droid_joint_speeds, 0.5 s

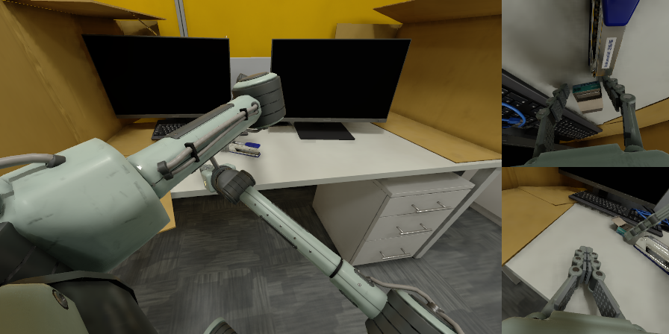R joints 50 -21 -77 74 -159 36 25, 450 476 761, 32 88 -35, 94 -34 0, 0. L joints 96 2 104 44 54 78 -104, 638 555 765, -17 34 -93, -89 -46 0, 67. Torso joints 229. Camera 139 53 1108, 66 50 -56, 60 -80 0

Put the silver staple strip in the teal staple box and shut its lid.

[0.00, -0.02, 0.00, -0.04, 0.00, -0.02, -0.01, 1.00, -0.01, 0.00, 0.00, 0.01, 0.00, -0.01, 0.00, 0.57, 0.000]
